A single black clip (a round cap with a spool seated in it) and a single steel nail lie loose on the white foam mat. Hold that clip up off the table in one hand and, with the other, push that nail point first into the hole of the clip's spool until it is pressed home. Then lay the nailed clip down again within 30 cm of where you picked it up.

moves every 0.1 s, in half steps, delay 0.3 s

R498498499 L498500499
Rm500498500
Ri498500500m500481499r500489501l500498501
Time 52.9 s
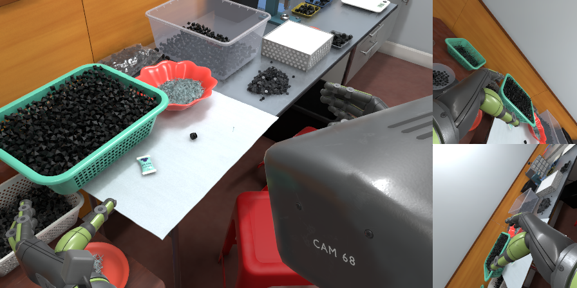C542 R559606397401491513513499599096t515488623i521606624m504606625r487607622l472604602e626649305 L453609336498511599599490503096t515512623i521394624m504394625r487393622l472396602e447654245

Ri496500500m500456485r500458494l502476507
Ri495500500m502445462r502437467l506446496
Rm502460457r503451448l507440468
Ri498500500m502484470l505463455
Rm501496488l501490465
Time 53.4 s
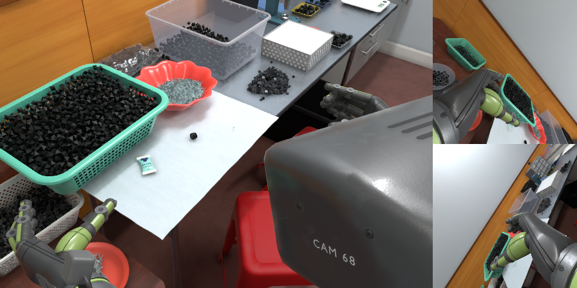C542 R559606397401491513513500599080t515488623i517606624m504560608r488561613l474575609e626649305 L453609336498511599599490503096t515512623i521394624m504394625r487393622l472396602e447654245

Rm500499494l500500486
Rm500500495r500500495l500501494
Lm500502500
Rr500500498 Li498500500m500519499r500511501l500502501
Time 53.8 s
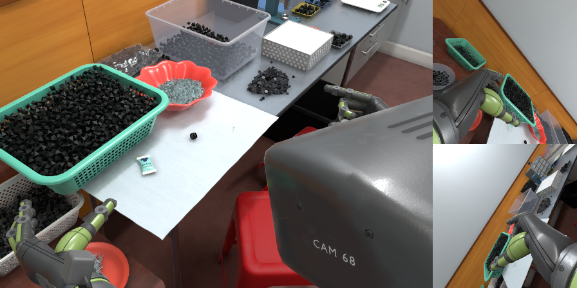C542 R559606397401491513513500599072t515488623i515605624m506543578r490540571l478538563e626649305 L453609336498511599599490503096t515512623i521394624m504394625r487393622l472396602e447654245

Rr500500499 Li496500500m500544485r500542494l502524507
Li495500500m502554462r502563467l506554496
Lm502540457r503550448l507560468
Li498500500m502517470l505537455
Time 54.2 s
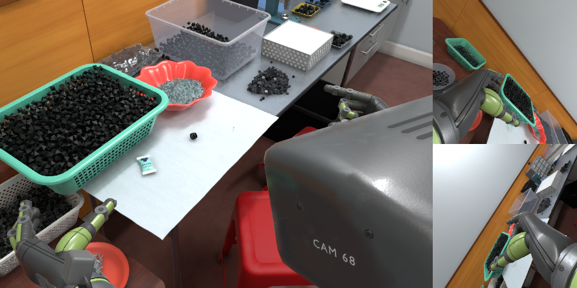C542 R559606397401491513513500599072t515488623i515606624m506544574r490540567l479539560e626649305 L453609336498511599599490503091t515512623i519395624m504417622r487411622l472403606e447654245

Ll501510466
Lm500501494l500500486
Rt500501500i500499500 Lt500499500i500501500m500500495r500499495l500499494
R493500502502498499500t500512501i500489501 L495502503498500501500t500488501i500511501
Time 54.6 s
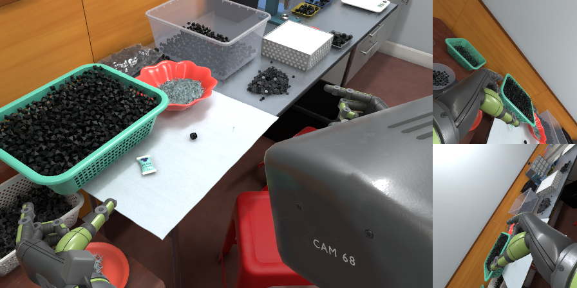C542 R559606397401491513513500599072t515488623i515606624m506544574r490540566l479539560e626649305 L453609336498511599599490503072t515512623i515395624m506457579r490461571l479462566e447654245

R489502507507496496500t500512501i500487501 L494506507491502503500t500485501i500513501
R483506516513492491500t500513499i500485495 L493514515484506506500t500487499i500515495
R474510524521488487500t500511493i500486487 L493520523476510510500t500489493i500514487
R467516532528482483500t500513485i500487483 L493528531467514513500t500487484i500513483
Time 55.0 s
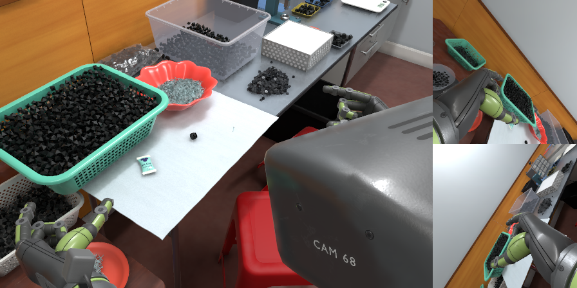C542 R558606397401492511511497599057t515497624i515595625m506544574r490540566l479539560e626650306 L453609337499514599600492503056t515502624i515405625m506457574r490460566l479461560e446653245

R461520538534478477500t501511485i501490489 L490536539459518517500t501490485i501510489e470458516
R454522542539476474500t501510489i501497495 L491542543455522518500t501491489i501503495e468452517
R451524544544476473500t500505495i500497499 L491544545455528518500t500496496i500503499e472454517
R451526544544474473500t500504498 L493546544456532516500t500496499i500502500e476456518
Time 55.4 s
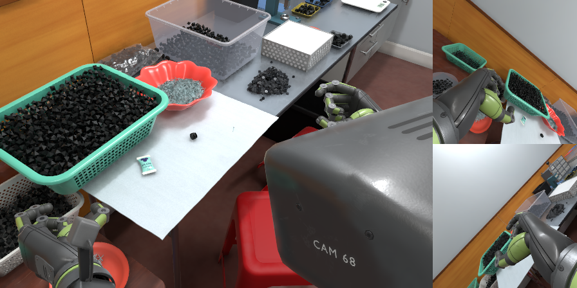C542 R551610403400504497496476597032t516514611i516577608m506544574r490540566l479539560e621657321 L452616343506537593600501493030t516485611i516423609m506457574r490460566l479461560e441647248

R449526543544474473500t500503499i500497499 L496548543458536515500t500496499i501504499r500500499l500500499
R449528543544474473500t501508499i501493498m500500497r500500497l500500498 L498548541462542514500t500499500i500501500r499500500
R449530543544474473500t500502500i500496499m500500499r500500499l500500499 L498548541467546513500t501496499i501505498m500500499r500500499
R452532542544474473500t501506499i501493498m500500498r500501498l500500498 L501550540472546510500t500501500i499499500m500500501r500500501
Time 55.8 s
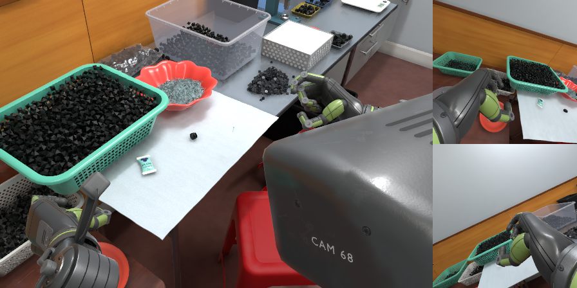C542 R541617413405526482471449581024t516520606i516574607m506544574r490540566l479539560e614659343 L451628353519567571595507468023t516480606i517427608m506457574r490460566l479461560e436637251

R450534541545474474500t500496501i499504502m500500502r500500502l500500501 L504550537477548508500m500500501l501500500
R450538541545474474500i499505502 L505544531484544506500
R451540539546476472500 L503534526488538505500
R451542537544476473500 L505526518493528504500
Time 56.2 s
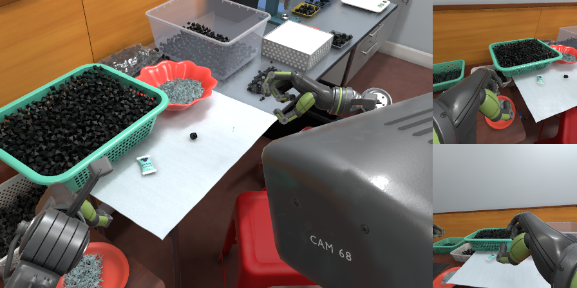C542 R530625422417550476445434551016t517525606i517568606m506544572r490540565l478539558e608654362 L452640361534583545577503436022t516479606i517428607m506457574r490460566l479461559e434632255

R451544537544474473500 L505516512498518501500
R451546537545474474500 L501508504498510501500r500500499
R451546537545474474500
R451550537545474474500
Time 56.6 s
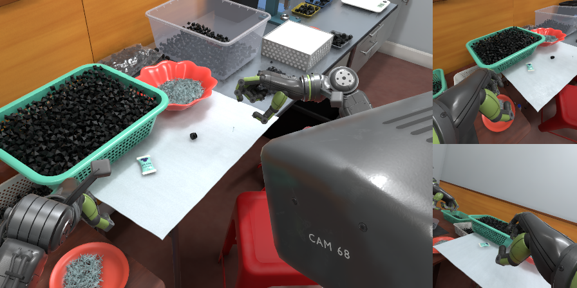C542 R519636431434572481425435515023t517520607i516573608m506544574r490540566l478539559e600645377 L453646366540586531561500421023t516480606i516427607m506457575r490460567l479461559e435630259

R451554537545474474500
R450556535545474474500
R450558535545474474500
R452558534543474475500
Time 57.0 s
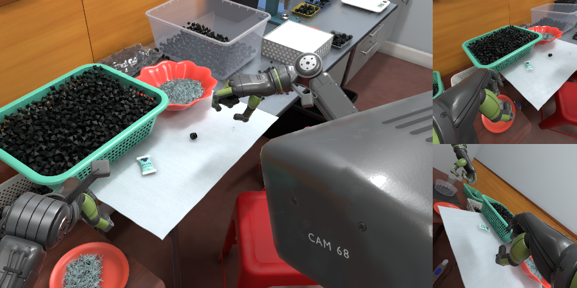C542 R509649441452587497415452479024t517520607i516573608m506544574r490540566l478539559e587637388 L453647366540587529559500420023t516480606i516427607m506457575r490460566l479461559e435630259

R455556532542474477500
R460548528538478478500
R466540523530482482500
R476528518523486486500
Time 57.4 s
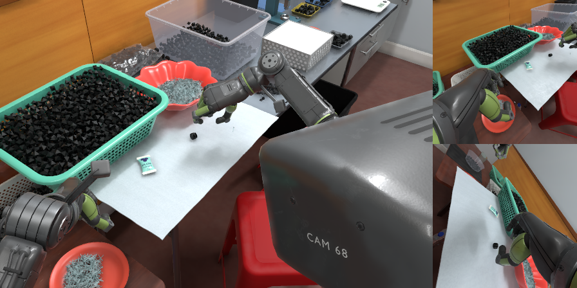C542 R498663449467592518416480450024t517520607i516573608m506544574r490540566l478539559e571633393 L453647366540587529560500420023t516480606i516427607m506457575r490460566l479461559e435630259

R484518510517492493500
R491508503509496497500
hold
hold
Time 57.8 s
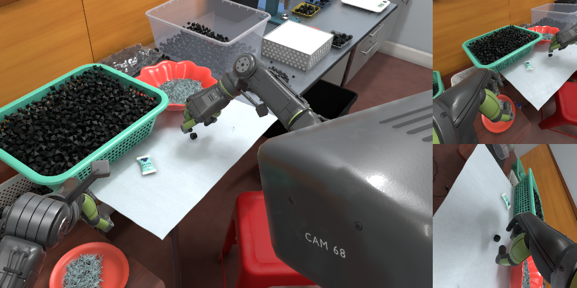C542 R493670454473591532421498439024t517520607i516573608m506544574r490540566l478539559e562631394 L453647366540587529560500420023t516480606i516427607m506457575r490460566l479461559e435630259

L501498498
hold
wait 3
R501496496 L501496496
R502494494
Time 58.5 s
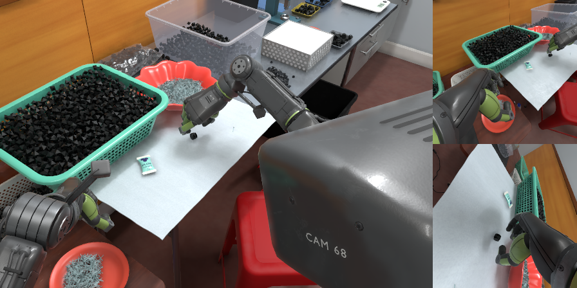C542 R492671455474591533421500438024t517520607i516573608m506544574r490540566l478539559e562631394 L453647366540587529560500420023t516480606i516427607m506457575r490460566l479461559e435630259

L501496496
hold
hold
R501498498
R501504498500502500500
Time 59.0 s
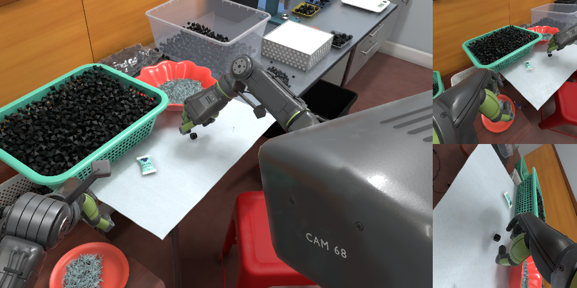C542 R492670454474591533421500438024t517520607i516573608m506544574r490540566l478539559e562631394 L453646366540587529560500420023t516480606i516427607m506457575r490460566l479461559e435630259

R501510496502506501500
R502518494502508501500
R504522495501510498500
R503518497500508500500
R503514497500506500500
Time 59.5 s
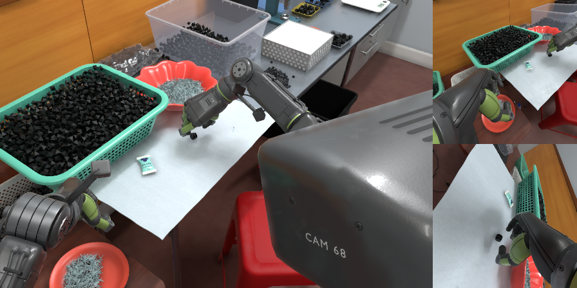C542 R493673454475590534419500441024t517520607i516573608m506544574r490540566l478539559e564633393 L453646366540587529560500420023t516480606i516427607m506457575r490460566l479461559e435630259

hold
hold
hold
R498498499
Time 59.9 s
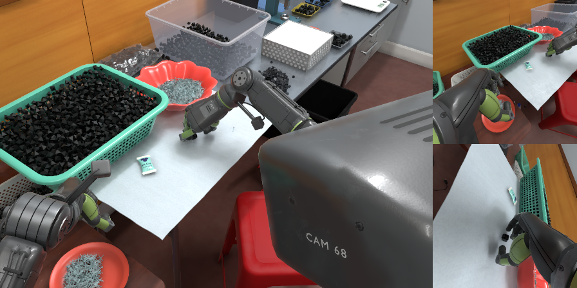C542 R493677454477591535416500445024t517520607i516573608m506544574r490540566l478539559e565635392 L453646366540587529560500420023t516480606i516427607m506457575r490460566l479461559e435630259

R496500501
R494502500
R494502498
R494502498
R492502500
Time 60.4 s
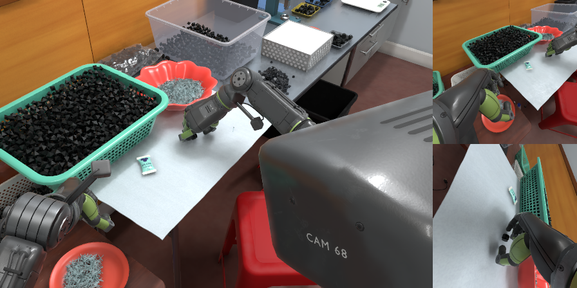C542 R492677454477591535416500445024t517520607i516573608m506544574r490540566l478539559e563635392 L453646366540587529560500420023t516480606i516427607m506457575r490460566l479461559e435630259

R492502500
R494502500
R496502501
R496502501
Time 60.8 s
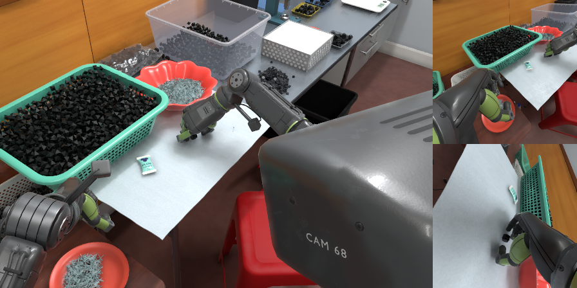C542 R491679455477591535416500445024t517520607i516573608m506544574r490540566l478539559e561635392 L453646366540587529560500420023t516480606i516427607m506457575r490460566l479461559e435630259

R494502500
R501496498
R503496497
R503498497
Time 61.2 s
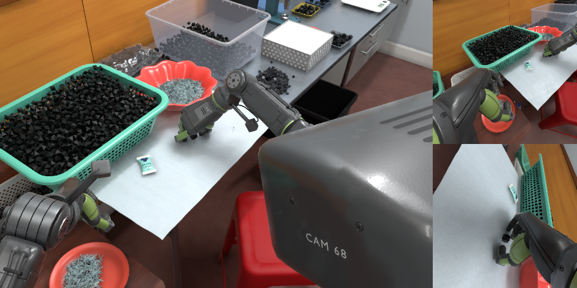C542 R489679455477591535416500445023t517520607i517573607m506544574r490540566l478539559e559634392 L453646366540587530560500420023t516480606i516427607m506457575r490460566l479461559e435630259

hold
hold
hold
Rt500502500i500499500
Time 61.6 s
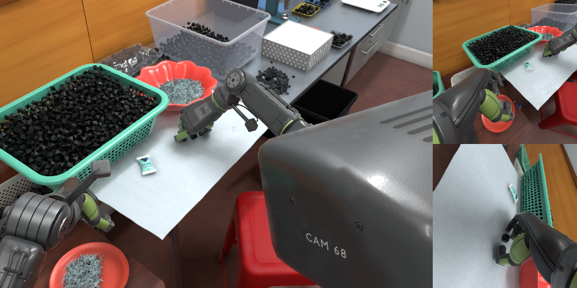C542 R490679455477591535416500445023t517520607i516573608m506544574r490540566l478539559e560634392 L453646366540587529560500420023t516480606i516427607m506457575r490460566l479461559e435630259

R502494499r500500499
R504492499t500504499i501496499m500500498r500501498l501500499
Rt500506498i501493498m500500497r500500497l501500497
Rt500508498i501493498m500500497r500500497
Rt500502501i500497501m500500502r500500502l500500502
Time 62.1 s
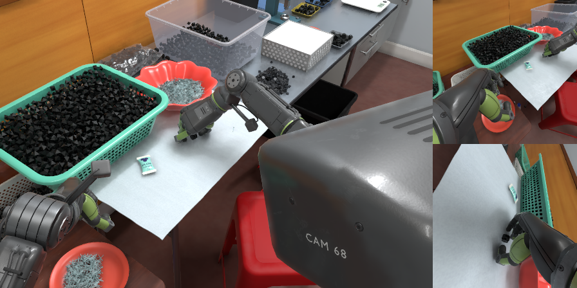C542 R490679455477591535416500445021t517522607i517572608m506544574r490540566l478539559e560634392 L453646366540587529560500420023t516480606i516427607m506457575r490460566l479461559e435630259

Rt501500501i500497502l500500503
Rt501500501i500497501
Rt501502500i501495500
Rt500504500i501495500
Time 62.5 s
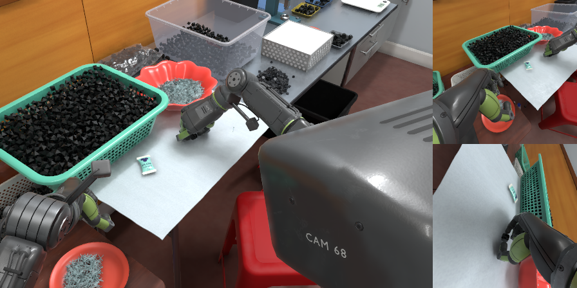C542 R490679456477591535416500445012t517528606i517566607m506544573r490540565l479539558e560634392 L453646366540587529560500420023t516480606i516427607m506457575r490460566l479461559e435630259

Rt500504500i501495500
Rt500504500i500495500
Rt500503500i500495500
Rt500500499i500499499r500500499
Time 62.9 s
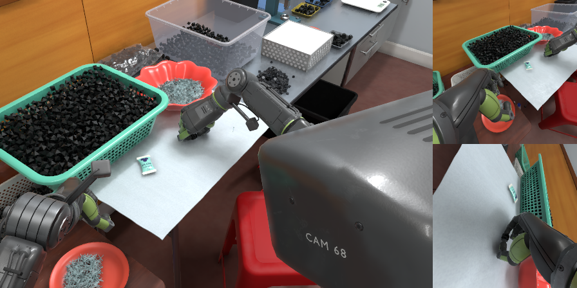C542 R490679456477591535416500445007t518530606i518560608m506544574r490540566l479539560e560634392 L453646366540587529560500420023t516480606i516427607m506457575r490460566l479461559e435630259

Rt501503498i501496497m500500498r500500497l500500498
Rt501506496i502494495m500500497l501500497
Ri501494496m500500497r500500497
Rt500507497i501491496m500500497r500500497l501500497
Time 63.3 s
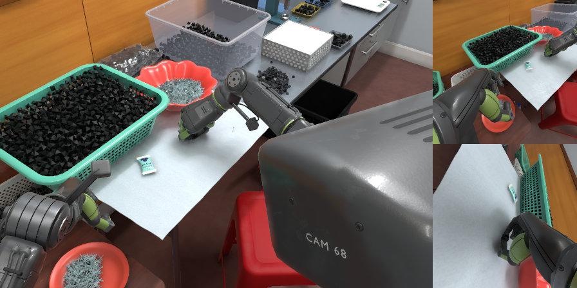C542 R490679456477591535416500445005t517531606i518558608m506544574r490540566l479539560e560634392 L453646366540587529560500420023t516480606i516427607m506457575r490460566l479461559e435630259

Rm500500497r500500497
Rm500500497r500500497l500500498
Rm500500497r500500497l500500498
Rm500500497l500500498
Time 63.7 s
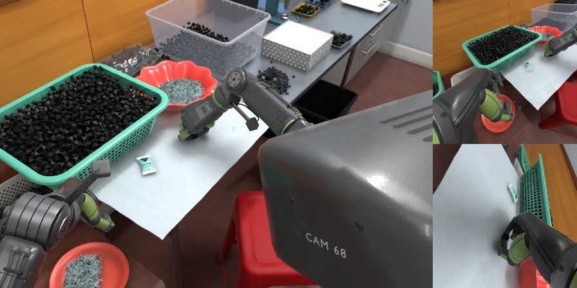C542 R490679456477591535416500445003t518533606i518558608m506544570r491540562l479539556e560634392 L453646366540587529560500420023t516480606i516427607m506457575r490460566l479461559e435630259

Rm500500497r499501497l500501498
Rm500500497l500501498
hold
Rm500501498r500501499l500501499
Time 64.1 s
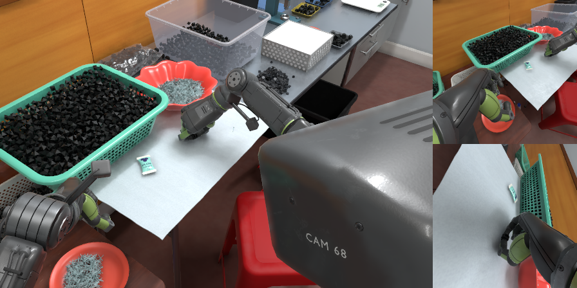C542 R490679456477591535416500445003t518533606i518558608m506544566r490540558l479540553e560634392 L453646366540587529560500420023t516480606i516427607m506457575r490460566l479461559e435630259

Rr500502499
Rl500501499
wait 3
Ri502491495
Rt499506497
hold
hold
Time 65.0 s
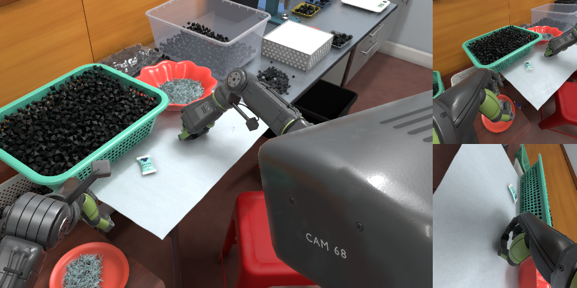C542 R490679456477591535416500445004t518533606i518558608m506545563r490543556l478542551e560634392 L453646366540587529560500420023t516480606i516427607m506457575r490460566l479461559e435630259

Rt500506497
hold
hold
hold
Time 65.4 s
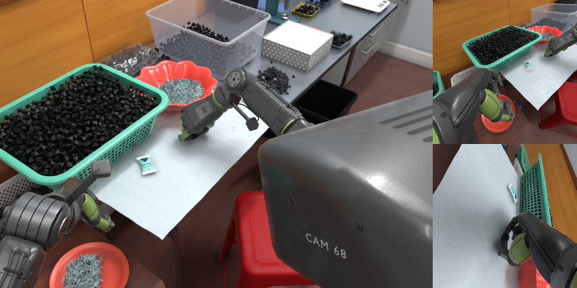C542 R490679456477591535416500445004t517533606i519558608m506545563r490543556l478542551e560634392 L453646366540587529560500420023t516480606i516427607m506457575r490460566l479461559e435630259

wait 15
R501496496
R501490496
R501480498
R499468498
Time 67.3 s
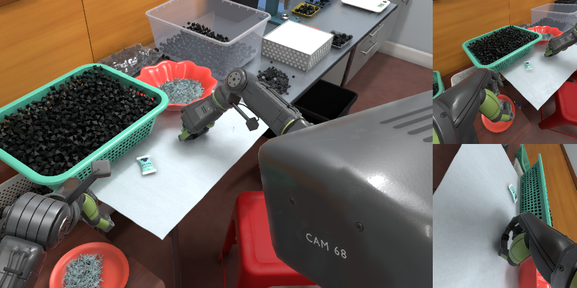C542 R490679455477591535416500445004t517533606i519558608m506545563r490543556l478542551e560634392 L453646366540587529560500420023t516480606i516427607m506457575r490460566l479461559e435630259

R501464498t501506497
R501474498
hold
hold
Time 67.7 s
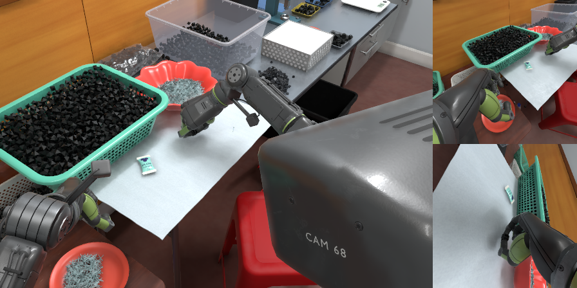C542 R490673455477591535416500445004t517533606i519558608m506545563r490543556l478542551e561633393 L453646366540587529560500420023t516480606i516427607m506457575r490460566l479461559e435630259

hold
hold
hold
hold
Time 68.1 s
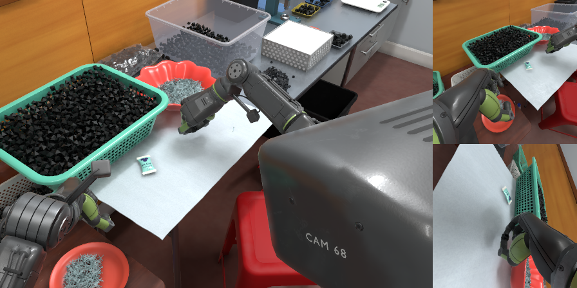C542 R490672456477591535416500445004t518533606i519558608m506545563r490543556l478542551e561632393 L453646366540587529560500420023t516480606i516427607m506457575r490460566l479461559e435630259

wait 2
R496496484
R493492469
R487488446
R480486427501498502500
R476486413
R474486406499496502500i501491494
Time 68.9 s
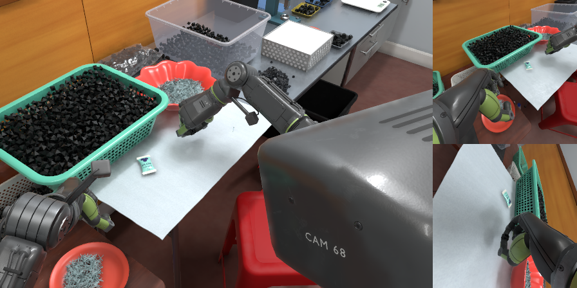C542 R488671449478591536416501445004t518533606i519558608m506545563r490543556l478542551e565636392 L453646366540587529560500420023t516480606i516427607m506457575r490460566l479461559e435630259

R474490405
R474496406
R474502406498496499500
R474508406
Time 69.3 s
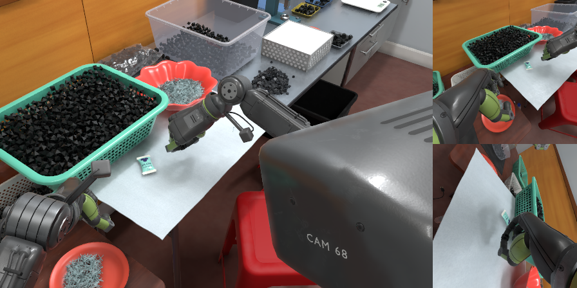C542 R483669430476590536417500444004t518533606i518558608m506545563r490543556l478542551e573641388 L453646366540587529560500420023t516480606i516427607m506457575r490460566l479461559e435630259

R473512408499496502500
R475516411
R482518430t500506497
R486518448500498500500
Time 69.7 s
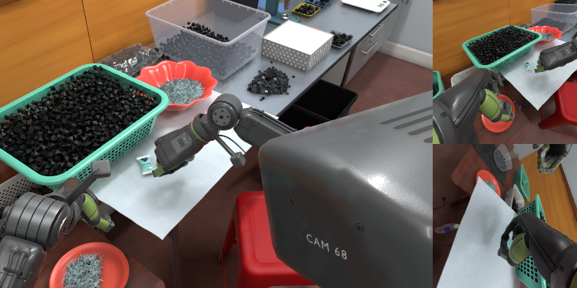C542 R477671410475590535418500442004t518533606i518558608m506545563r490543556l478542551e575646384 L453646366540587529560500420023t516480606i516427607m506457575r490460566l479461559e435630259

R492518470
R498520487
R500514494
R499508498
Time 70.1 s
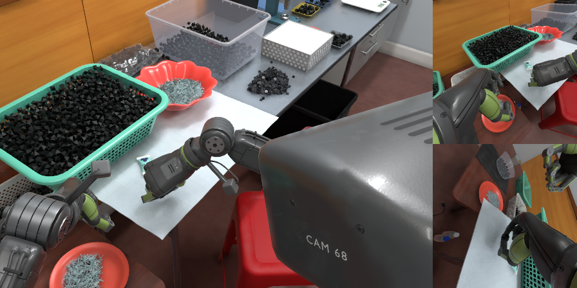C542 R474676398475590535419500441004t518533606i518558608m506545563r490543556l478542551e575650381 L453646366540587529560500420023t516480606i516427607m506457575r490460566l479461559e435630259

hold
Rt500504498i502493496
Rt500501500i501497499
Rt500499500i500501500
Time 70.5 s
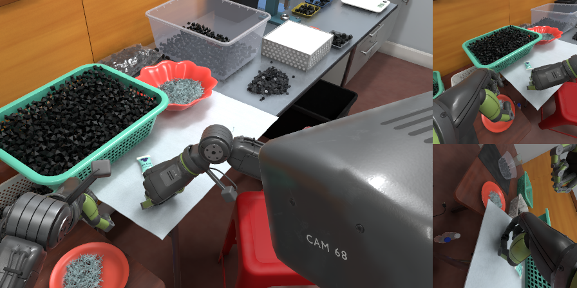C542 R474679398475590535419500441004t518533606i518558608m506545563r490543556l478542551e575651381 L453646366540587529560500420023t516480606i516427607m506457575r490460566l479461559e435630259

Rt500496501i499503500
Rt500494501i499505500
Rt499492500i498509499m500499505r500500503l500499504
Rt499497499i499507499m500500506r500499504l500499503
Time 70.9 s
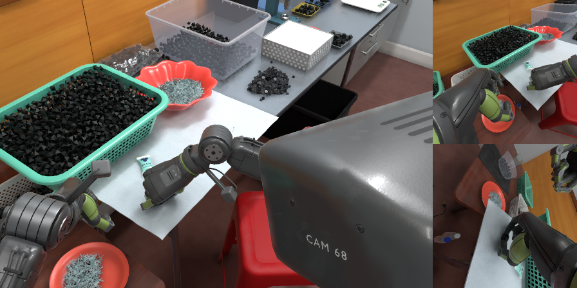C542 R474679398475590535419500441006t518531607i518560608m506545563r490543556l478542551e575651381 L453646366540587529560500420023t516480606i516427607m506457575r490460566l479461559e435630259

Ri500503500m500500506r500498507l501498506
Rm500500506l500499503
Rm500499505r500501503l500500503
Rr500500502l500500502
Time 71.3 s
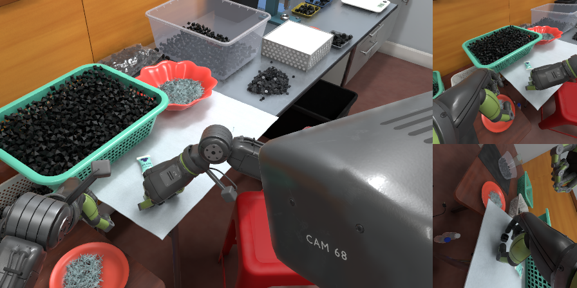C542 R474679398475590535419500441016t517526607i517568608m506545569r490541561l478540555e575651381 L453646366540587529560500420023t516480606i516427607m506457575r490460566l479461559e435630259

Rm500500502r500500502l501499502
Rm500500501r500499502l501500501
R501496496l501500501
R502492494
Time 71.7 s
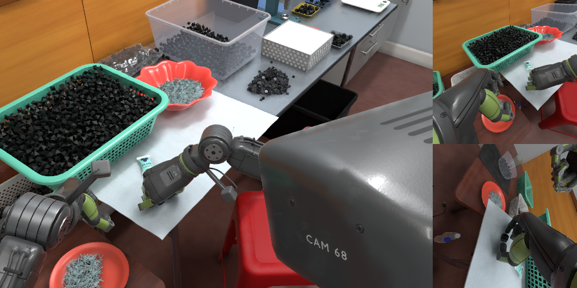C542 R474679398475590535419500441015t517526606i517567608m506544574r490541565l478539559e575651381 L453646366540587529560500420023t516480606i516427607m506457575r490460566l479461559e435630259

R504484495t500505500i500495500 L501498498t500499500
R507474498500502500500 L505502504t500497500i500503500m500500499
R511466505498504499500i500495500 L512510514t500499500i500501500
R519468527499512498500 L523522528
R525472549497520495500t500501500 L532532541
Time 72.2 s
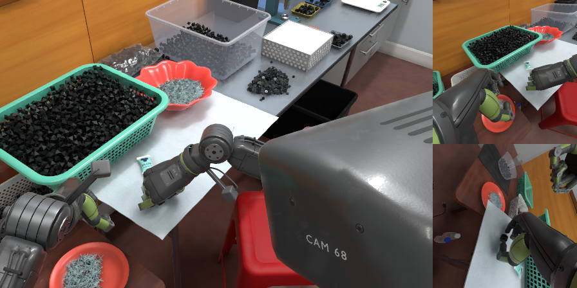C542 R475677397475590535419500441011t517528606i517565608m506544574r490540566l479539559e575650381 L453647366540587530560500420023t516479606i516427607m506457575r490460566l479461559e435630260

R532478568495526494500t500499500i500498499 L539542551m500500501
R538484582495530494500t501502499i501496498m500500498r500500498l500500499 L541550556
R542488590495530496500t500501500i500500499m500500501r500500501l500500501 L541554556502500501500
R546488589493532496500t500501500i500502500m500500501r500500501l500500501 L539556551
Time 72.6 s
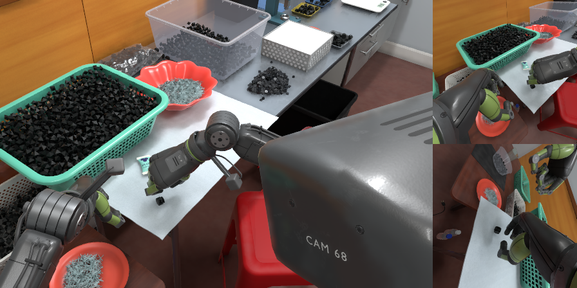C542 R479670406481592536413501451006t517532606i518562608m506544574r490540566l479539559e577646384 L459653374540587529559500420021t516478606i517428607m506457574r490460566l479461559e440633268

R547488587491532495500 L536556546e538506541
R549490586490532497500 L532550541e526490537
R554494585490532499500 L520534529502500501500e514482529
R556496584487532500500 L512520516e506482521
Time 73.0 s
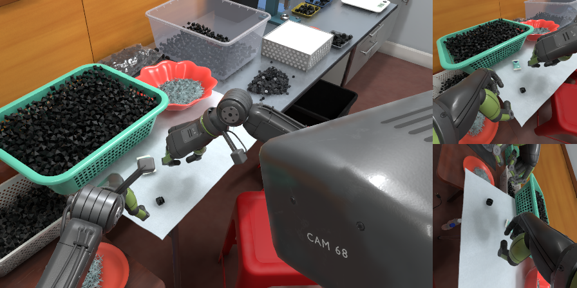C542 R489668426493594533404502473005t517532606i518561607m506543574r490540566l479539560e580641387 L468666387541587529559499419021t516478606i517428607m506457575r490460566l479461559e450636278

R557496580485532500500 L507508506e503488511
R558498578485532502500
R559502576482532503500
R560504572482530503500
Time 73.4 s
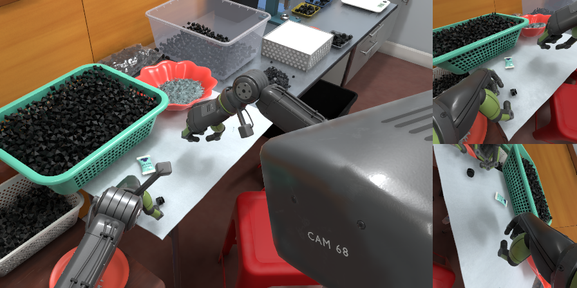C542 R501668445501597524400501497005t517532606i518562607m506543575r490540566l479539560e580637390 L472673393540587530559500419021t516478606i517428607m506457575r490460566l479461559e451633283

R557504567482528505500
R552504557484524506500
R536504540489518503500
R522502523493510502500
